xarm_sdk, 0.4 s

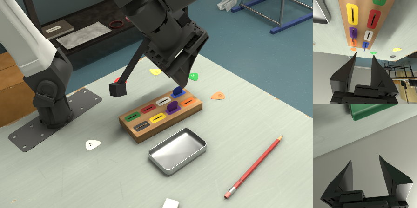R 349 -294 113, 94 11 -33, -4 98 21, 75. L 226 491 62, 12 52 -84, -97 24 1, 44. Camera 613 72 490, -55 52 -65, 73 68 -8
right.set_servo_cartesian([349.0, -293.8, 113.0, 147.0, 67.1, 151.4])
right.set_gripper_position(850)
left.set_servo_cartesian([226.0, 491.4, 61.9, 179.2, 32.5, -104.3])
left.set_gripper_position(497)

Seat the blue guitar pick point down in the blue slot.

left.set_servo_cartesian([223.7, 476.0, 113.7, 179.5, 33.0, -104.0])
left.set_gripper_position(850)
